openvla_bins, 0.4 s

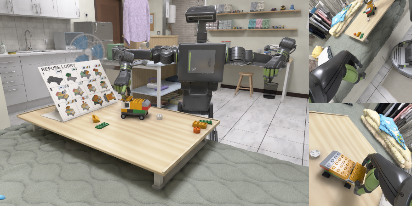R -146 -27 1168, 5 95 32, -20 32 -93, 37, tips 16 12 111, 16 81 110, 6 45 63, -10 43 56, -22 42 51. L 625 -120 1223, 1 95 30, 84 -17 52, 8, tips 15 -31 125, 15 -63 125, 6 -44 75, -10 -40 66, -22 -39 59. Base. Camera 529, 0 -96 -29

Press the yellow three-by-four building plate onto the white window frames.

128 130 128 128 128 128 57 128 128 128 128 128 128 128 128 128 128 128 128 128 128 128 128 128 128 128 128 128 21 128 128 128 128 128 128 128 128 128 128 128 128 128 128 128 128 128 128
